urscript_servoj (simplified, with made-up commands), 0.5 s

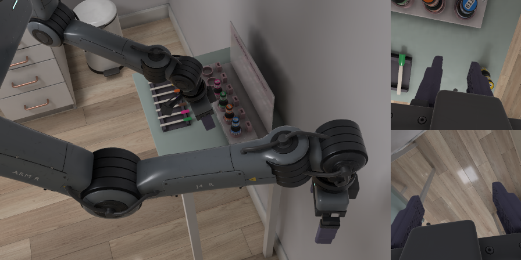R joints 41 -4 -6 62 2 -103 5, 640 -178 356, 0 0 -100, 0 -100 0, 94. L joints -10 11 -15 93 0 -71 38, 393 231 120, 19 8 -98, 37 -93 -1, 36. Torso joints 787. Base. Camera 492 -605 1162, -10 60 -79, 100 7 -7
right: servoj([0.7085, -0.0717, -0.0964, 1.0888, 0.0349, -1.8007, 0.0858])
right: rq_move(0)
left: servoj([-0.1703, 0.1870, -0.2592, 1.6157, 0.0061, -1.2406, 0.6714])
left: rq_move(158)
set_torso([0.787])
set_base([0.000, 0.000, 0.0000])

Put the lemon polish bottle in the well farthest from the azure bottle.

left: servoj([-0.0896, 0.1683, -0.5168, 1.4795, 0.1793, -1.1877, 0.7437])
set_base([0.000, 0.000, 0.0001])
